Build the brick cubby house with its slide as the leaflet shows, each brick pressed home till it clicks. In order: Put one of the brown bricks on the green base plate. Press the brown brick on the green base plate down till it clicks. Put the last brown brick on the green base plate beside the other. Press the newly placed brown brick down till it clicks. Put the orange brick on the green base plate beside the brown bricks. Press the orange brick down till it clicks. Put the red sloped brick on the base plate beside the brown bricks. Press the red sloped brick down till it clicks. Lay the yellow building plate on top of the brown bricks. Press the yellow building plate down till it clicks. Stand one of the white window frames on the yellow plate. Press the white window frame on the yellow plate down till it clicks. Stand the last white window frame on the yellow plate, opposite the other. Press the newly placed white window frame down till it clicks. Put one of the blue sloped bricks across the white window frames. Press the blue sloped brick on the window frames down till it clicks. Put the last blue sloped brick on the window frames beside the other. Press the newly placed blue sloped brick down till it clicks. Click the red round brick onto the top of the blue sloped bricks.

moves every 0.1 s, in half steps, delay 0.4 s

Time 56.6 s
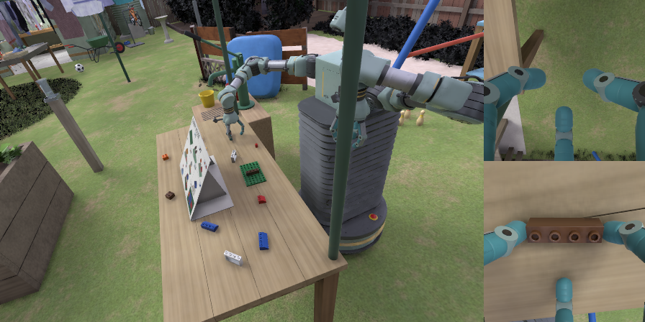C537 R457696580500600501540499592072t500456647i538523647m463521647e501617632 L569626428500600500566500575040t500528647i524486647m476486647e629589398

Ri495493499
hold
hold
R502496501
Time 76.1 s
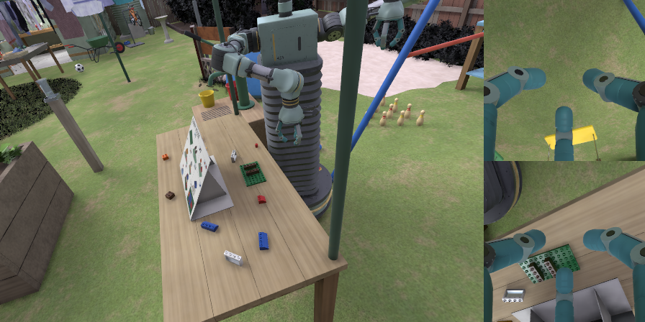C537 R529645470500600500436500423040t500472646i524514646m476514646e472566508 L633584526500600500456500590040t500528647i524486647m476486647e683547570

E412500
E381500
E362500
E358500
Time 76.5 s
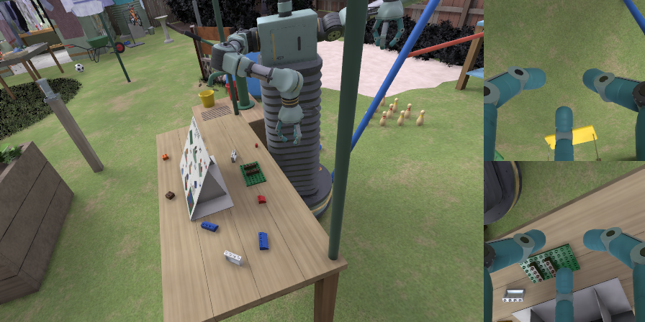C537 R529645470500600500436500423040t500472646i524514646m476514646e472566508 L633584526500600500456500590040t500528647i524486647m476486647e683547570

E370500
E396500
E433500
hold
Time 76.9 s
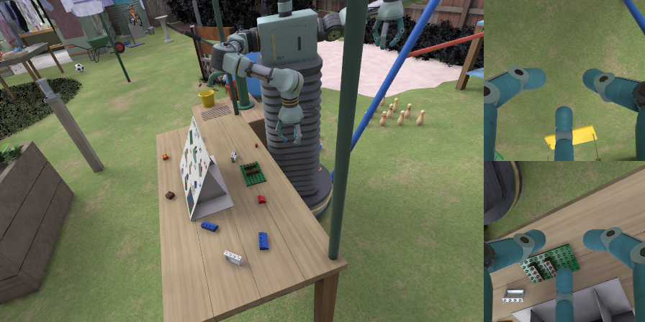C537 R529645470500600500436500423040t500472646i524514646m476514646e472566508 L633584526500600500456500590040t500528647i524486647m476486647e683547570

hold
hold
hold
hold
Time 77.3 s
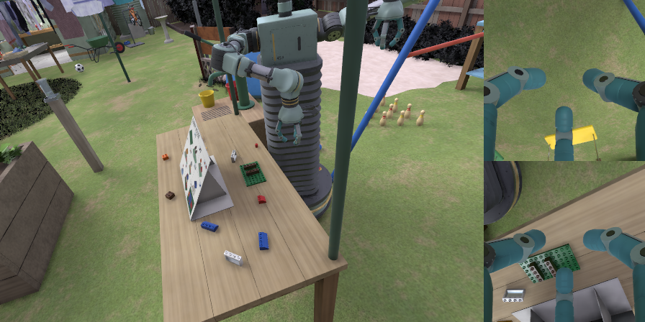C537 R529645470500600500436500423040t500472646i524514646m476514646e472566508 L633584526500600500456500590040t500528647i524486647m476486647e683547570

hold
R488496507500504500500t500496500i503502500m496502500
R477496513500508500500t500494500i505503500m495503500
R452490525500518500500
R427486537500526500500
R397476549500536500500
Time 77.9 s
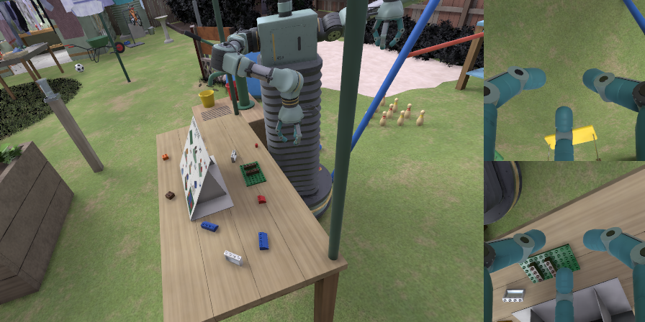C537 R529645470500600500436500423040t500472646i524514646m476514646e472566508 L633584526500600500456500590040t500528647i524486647m476486647e683547570

R376468558500544500500
R361460566500552500500
R355456571500554500500
R355452571500556500500
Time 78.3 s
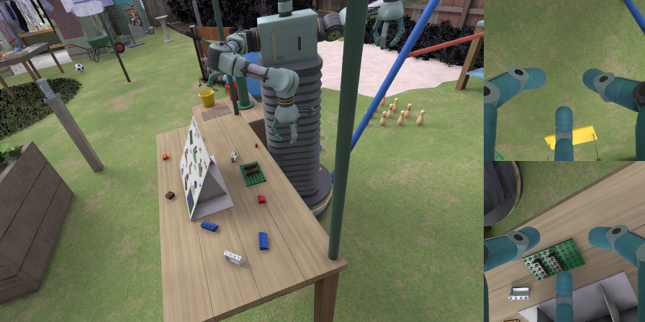C537 R524644472500600500431500428051t500466646i529517646m472517646e466565509 L633584526500600500456500590040t500528647i524486647m476486647e683547570

R354450573500556500500
R355450571500556500500
R354452573500556500500
R352454572500556500500
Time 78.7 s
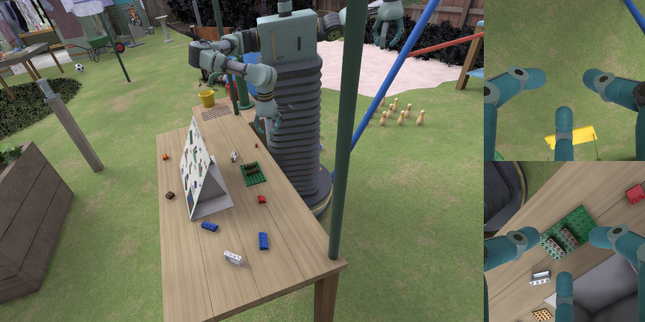C537 R504639481500600500415500447051t500466646i529517646m471517646e447561518 L633584526500600500456500590040t500528647i524486647m476486647e683547570

R352456572502556501500
R352458572502556501500
R352462572502556501500
R351468573500556500500
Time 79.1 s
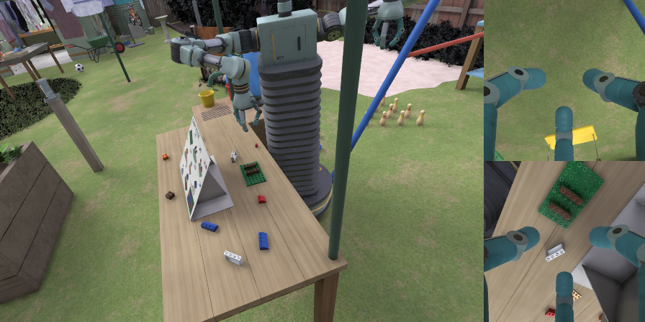C537 R483632491500600499404500473051t500466646i529517646m471517646e427558533 L633584526500600500456500590040t500528647i524486647m476486647e683547570

R351472573500556500500
R350478575500554500500
R350484575502554501500
R350494575502554501500
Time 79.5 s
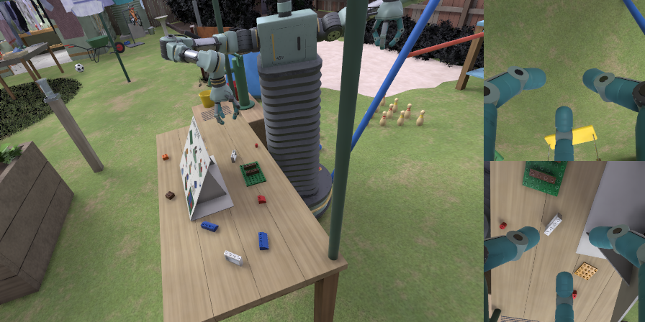C537 R460626502500600499400500502051t500466646i529517646m471517646e412558553 L632584526500600500456500590040t500528647i524486647m476486647e683547570

R351500573502556501500
R351510573502556501500
R351518573502556501500
R351528573500556500500
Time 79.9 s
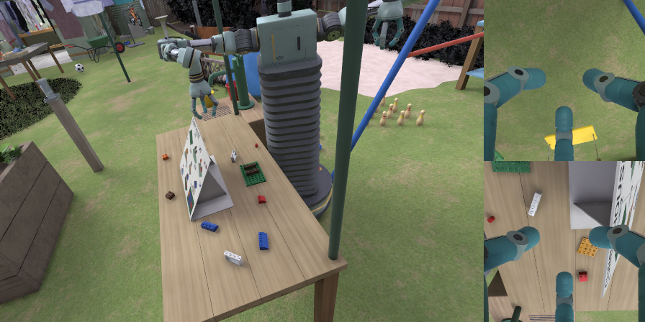C537 R438622513500600499405500531051t500466646i529517646m471517646e403564574 L632584526500600500456500590040t500528647i524486647m476486647e683547570

R354538573499556502500
R358550571501556503500e505550568
R364560569501556503500e506550555
R368572567502556501500
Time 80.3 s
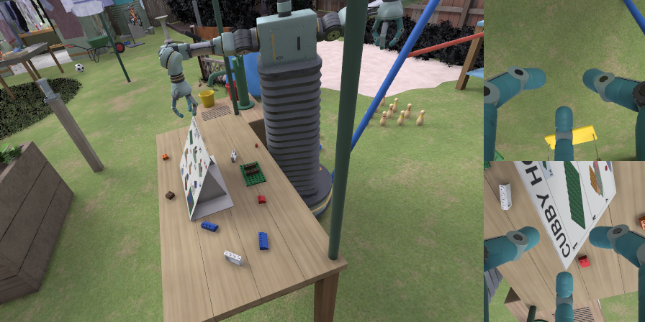C537 R415623523500600500418501557051t500466646i529517646m471517646e399573591 L632584526500600500456500590040t500528647i524486647m476486647e683547569

R374584565502556501500
R382598560501556503500
R390608556501554503500e502508511
R400620551499554502500e498492496
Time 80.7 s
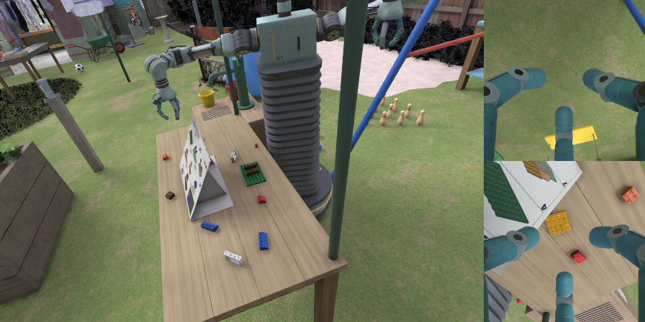C537 R393630533500600499438501578051t500466646i529517646m471517646e400581603 L632584526500600500456500590040t500528647i524486647m476486647e683547569

R411628546499554502500e494474477
R425636539499554502500e493466454
R440636532499554502500e493466428
R455628523498550503500
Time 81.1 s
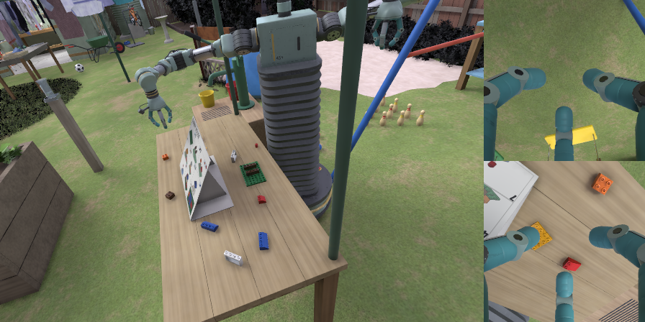C537 R375644542500600500463500593051t500466646i529517646m471517646e400586608 L632584526500600500456500590040t500528647i524486647m476486647e683547569

R468614515498544503500
R479590510498534503500
R488564507498524503500e506510434
R495538504498516503500e505512467
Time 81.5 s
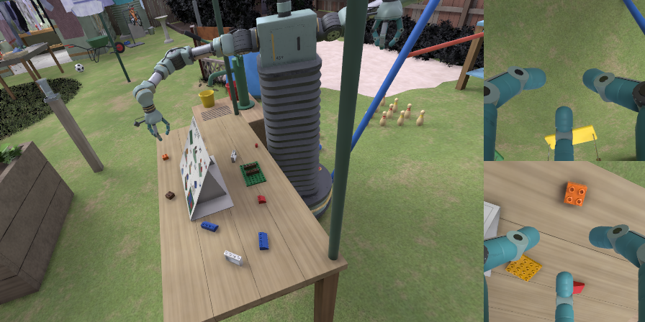C537 R363665548501600501489499599051t500466646i529517646m471517646e400582602 L632584526500600500456500590040t500528647i524486647m476486647e683547569

hold
hold
hold
hold
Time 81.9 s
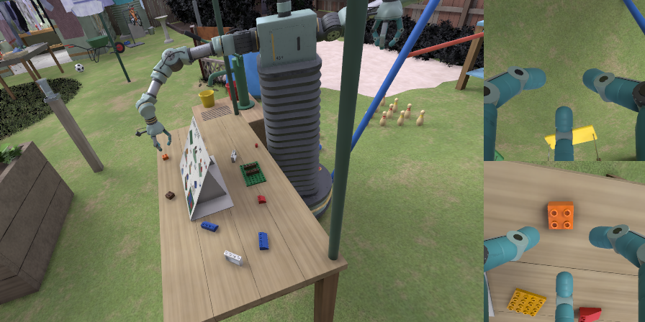C537 R358681550500600501510499600051t500466646i529517646m471517646e400580589 L632584526500600500456500590040t500528647i524486647m476486647e683547569

hold
hold
hold
R504496501
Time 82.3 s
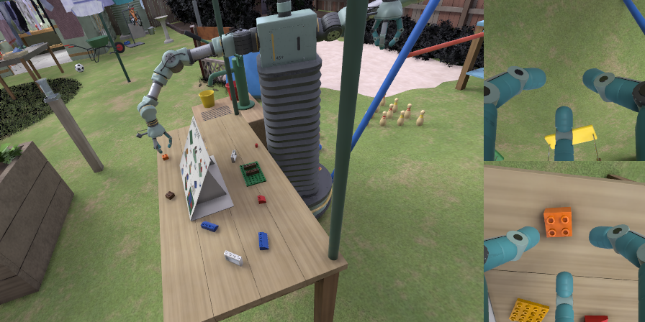C537 R358683550499600500514500599051t500466646i529517646m471517646e400581587 L632584526500600500456500590040t500528647i524486647m476486647e683547569

R507494500
hold
hold
hold
hold
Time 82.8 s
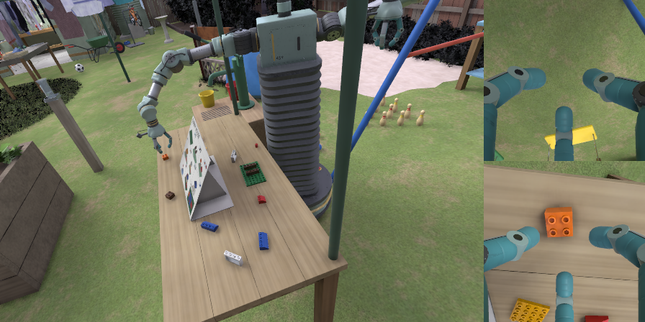C537 R358684550499600500513500599051t500466646i529517646m471517646e400581587 L632584526500600500456500590040t500528647i524486647m476486647e683547569

R504506501500496500500
R506518502500494500500
R507534500501492498500
R508544498501492498500e510526463
R507548497500492500500e509534462
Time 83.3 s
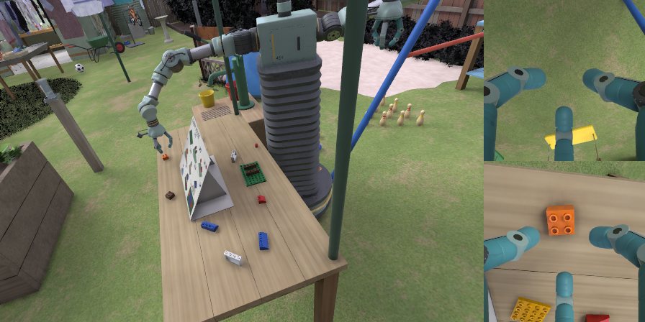C537 R359683550500600500513500599051t500466646i529517646m471517646e400581588 L632584526500600500456500590040t500528647i524486647m476486647e683547569

R506546499e507538471
R503538502e507532478
R503528502e505530486
R502518504500500500500
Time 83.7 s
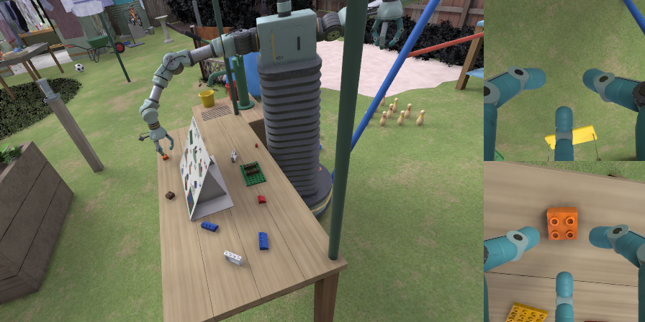C537 R359688550500600500510500600051t500466646i529517646m471517646e400582584 L632584526500600500456500590040t500528647i524486647m476486647e683547569

hold
hold
hold
R502498501
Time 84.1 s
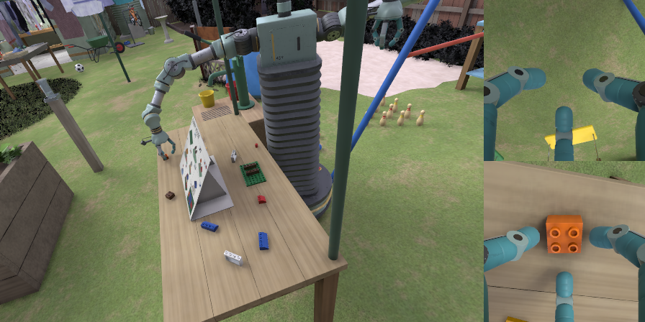C537 R360695549500600500508500600051t500466646i529517646m471517646e401587581 L632584526500600500456500590040t500528647i524486647m476486647e683547569

hold
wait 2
Rt500504500i497498500m503498500
Rt500511500i490494500m510494500
Rt500511500
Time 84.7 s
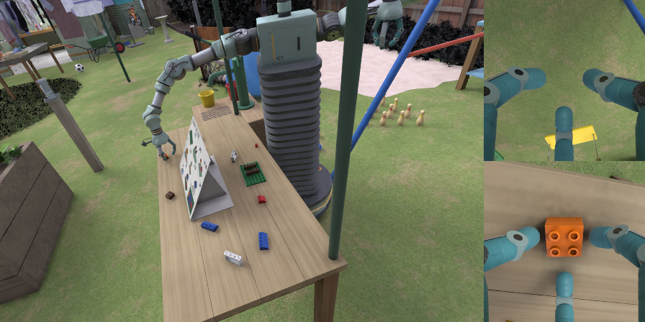C537 R360696550500600500508500600051t500466646i529517646m471517646e402589580 L632584526500600500456500590040t500528647i524486647m476486647e683547569

Rt500501500i498499500m502499500
Rt500503499i495497498m504497498
Rt500503498
Rt500506498i495496498m505497498
hold
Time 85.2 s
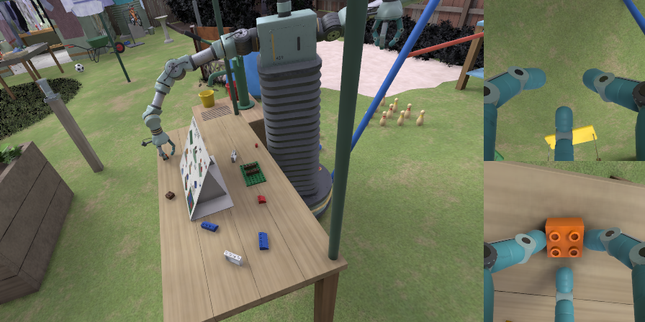C537 R360696550500600500508500600035t500475647i523513647m478513647e402589580 L632584526500600500456500590040t500528647i524486647m476486647e683547569

Rt500504499
Ri497495498
hold
hold
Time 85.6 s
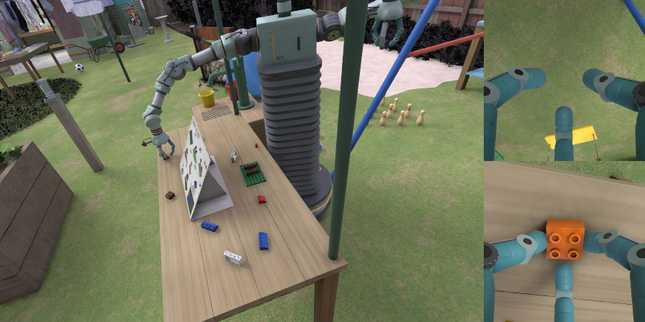C537 R360696549500600500508500600031t500475646i521514646m483510645e402589580 L632584526500600500456500590040t500528647i524486647m476486647e683547569

R502494501
R502490501
R503482502
R503472502500498500500
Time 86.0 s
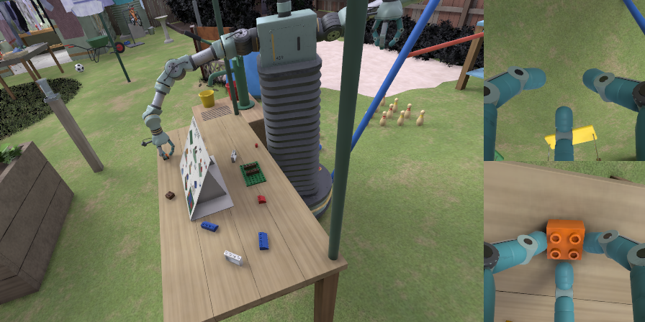C537 R360696550500600500508500600030t500475646i521514646m484509644e402589580 L632584526500600500456500590040t500528647i524486647m476486647e683547569

R505448503500494500500i497494499
R508420503500490500500
R517386507500482500500
R528358509500474500500
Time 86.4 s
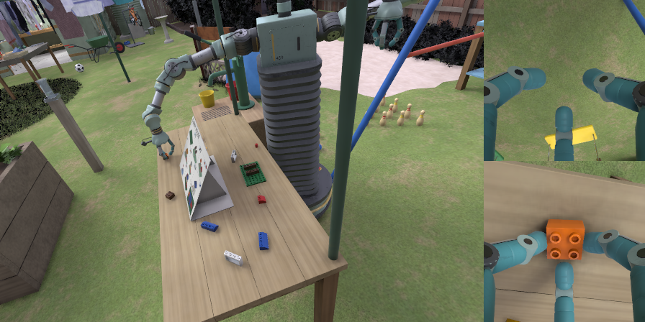C537 R360695549500600500508500600030t500475646i521514646m484509644e402589581 L632584526500600500456500590040t500528647i524486647m476486647e683547569

R541342511500468500500e495454629
R549336514499466502500e504460623 Le498496499
R559336513499466502500e508466609
R569340515499466502500e513466596 Le498498499
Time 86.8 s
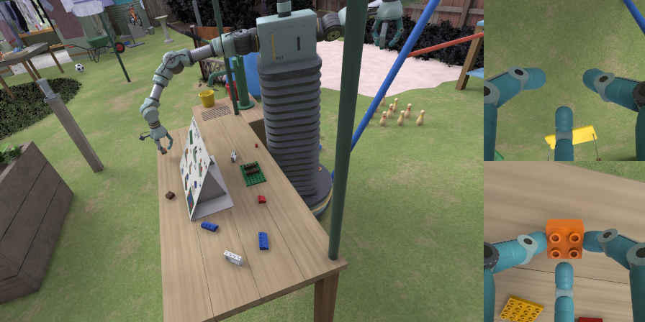C537 R361683550501600500502500600030t500475646i522513647m484509644e400582588 L632584526500600500456500590040t500528647i524486647m476486647e683547569

R583344513499466502500e516466583
R596352512500466500500e514468565
R610364509500464500500e515468553
R622376505501464498500e512472539
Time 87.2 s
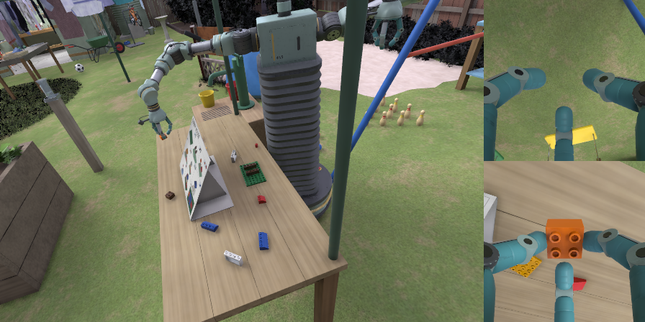C537 R369660551500600500485501599030t500475646i522513647m484509644e400576607 L632584526500600500456500590040t500528647i524486647m476486647e683547570

R636392498500464500500e508480524
R648408492501464498500e502486504
R657432483500466500500e496496485
R664458476501466498500e489504459
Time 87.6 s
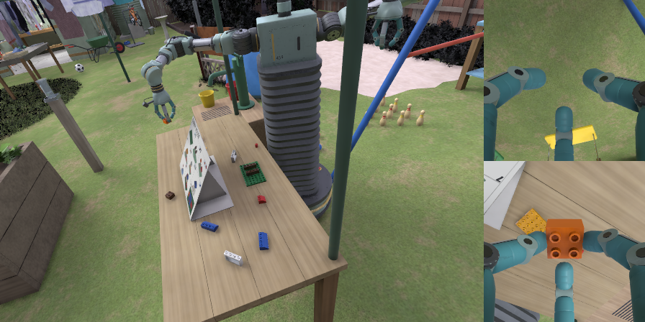C537 R383638553500600499468501595030t500475646i522513647m484509644e402571620 L632584526500600500456500590040t500528647i524486647m476486647e683547569

R665486467500466500500e483516436
R663510458501466498500
R656534451500466500500
R651554445501466498500
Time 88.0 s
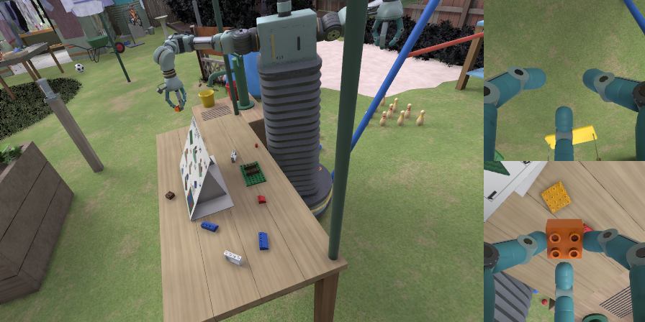C537 R404625551500600499451501587030t500475646i522513647m484509644e403568623 L632584526500600500456500590040t500528647i524486647m476486647e683547569

R641572441500466500500
R632586437499464497500
R624598434498464499500
R615606433498464499500
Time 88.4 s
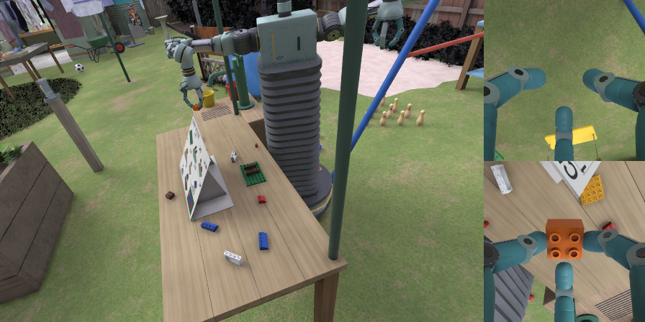C537 R428626544499600499436500577030t500475646i522513647m484509644e400571611 L632584526500600500456500590040t500528647i524486647m476486647e683547569

R606614432498466499500e533562348
R599620429498466499500e544568356
R591624429498466499500e551568368
R584628429498466499500
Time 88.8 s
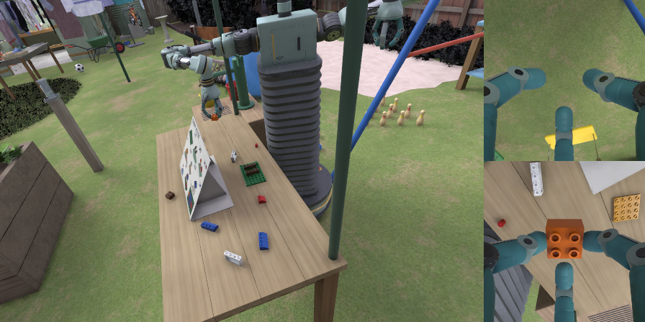C537 R448639534499600499423500564030t500475646i522513647m484509644e399576589 L632584526500600500456500590040t500528647i524486647m476486647e683547570

R577632429497466501500
R571632430497466501500
R560624437497468501500
R549608446497472501500
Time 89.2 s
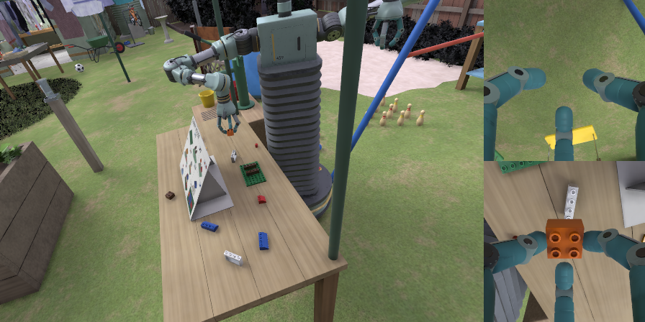C537 R463658523500600499413500550030t500475646i522513647m484509644e405586566 L632584526500600500456500590040t500528647i524486647m476486647e683547570

R534584460498480499500
R523558472498486499500
R512534486
hold
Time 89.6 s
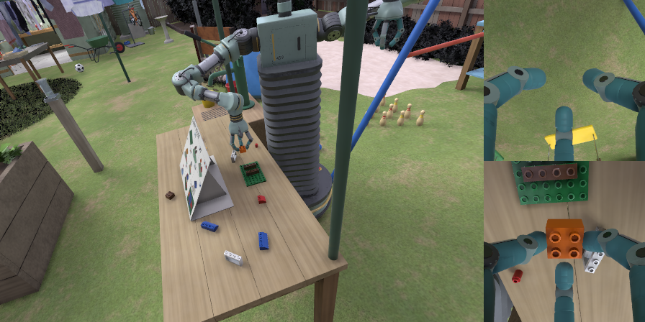C537 R473677513500600499406500534030t500475646i522513647m484509644e415598551 L632584526500600500456500590040t500528647i524486647m476486647e683547570

hold
hold
hold
hold
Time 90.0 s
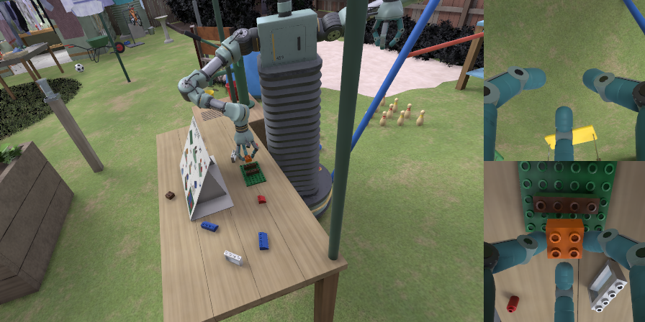C537 R477687508500600498404501527030t500475646i522513647m484509644e421604545 L632584526500600500456500590040t500528647i524486647m476486647e683547570

hold
R497498501
R496498502
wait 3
R499502502499502502500
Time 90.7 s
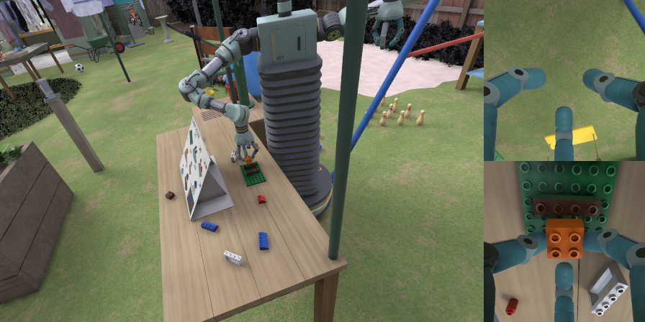C537 R477687508500600498404501526030t500475646i522513647m484509644e421605545 L632584526500600500456500590040t500528647i524486647m476486647e683547570

R499506504499504502500
R499514504500506500500
R498518506
R498520503
R499520502
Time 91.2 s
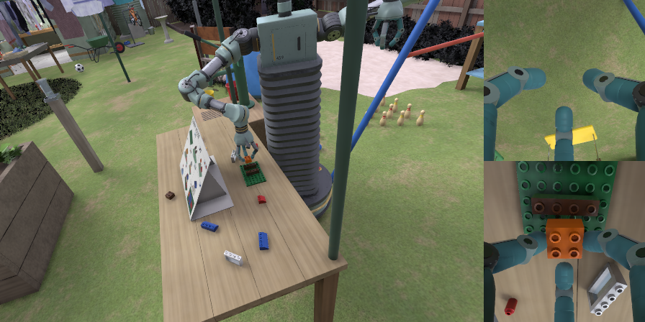C537 R477688508500600498404501527030t500475646i522513647m484509644e421605546 L632584526500600500456500590040t500528647i524486647m476486647e683547570

R500516500
R501512498
R500508500
R500506500
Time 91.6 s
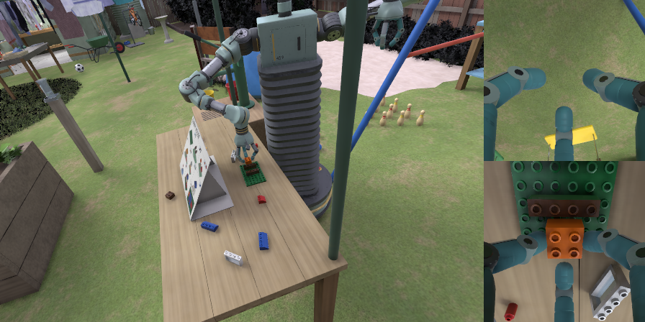C537 R477690508500600498404501529030t500475646i522513647m484509644e422606546 L632584526500600500456500590040t500528647i524486647m476486647e683547570

R499504502
R499504502
hold
hold
